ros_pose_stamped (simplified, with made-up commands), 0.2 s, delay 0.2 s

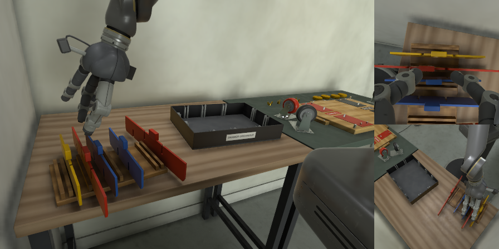R 411 526 154, -16 37 -92, 90 43 1, 48, tips 0 -37 176, 30 120 161, 0 34 178, -30 120 161. Camera -103 379 367, 91 -15 -40, -14 -99 7
pose: {position: {x: 0.4109, y: 0.5258, z: 0.1541}, orientation: {x: -0.523, y: -0.828, z: -0.115, w: 0.169}}
gripper: {position: 0.0476}
thumb: {thumb_x: 0.0000, thumb_y: -0.0365, thumb_z: 0.1758}
index: {index_x: 0.0303, index_y: 0.1199, index_z: 0.1611}
middle: {middle_x: 0.0000, middle_y: 0.0344, middle_z: 0.1778}
ring: {ring_x: -0.0303, ring_y: 0.1200, ring_z: 0.1611}

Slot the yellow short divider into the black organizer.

pose: {position: {x: 0.4101, y: 0.5303, z: 0.1531}, orientation: {x: -0.520, y: -0.830, z: -0.118, w: 0.165}}
gripper: {position: 0.0492}
thumb: {thumb_x: 0.0000, thumb_y: -0.0372, thumb_z: 0.1760}
index: {index_x: 0.0303, index_y: 0.1230, index_z: 0.1581}
middle: {middle_x: 0.0000, middle_y: 0.0353, middle_z: 0.1779}
ring: {ring_x: -0.0303, ring_y: 0.1230, ring_z: 0.1581}
